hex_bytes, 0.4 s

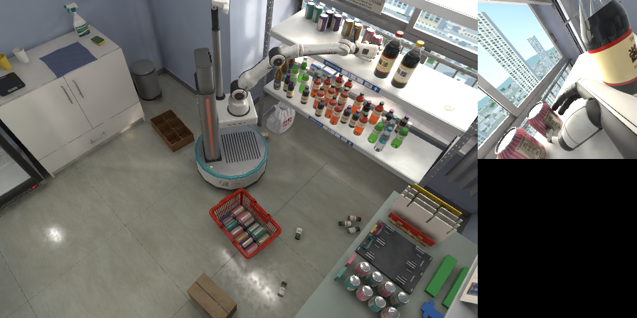R 906 1192 1805, 53 35 77, 82 1 -57, 45, tips 21 34 176, 34 100 178, 9 99 178, -14 57 94, -30 55 85. Base. Camera 2333, 0 81 59, 100 -1 0

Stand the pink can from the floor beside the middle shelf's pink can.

85D7FE8FB800800800AC6800800800800800800800800800800800800800800800800800800
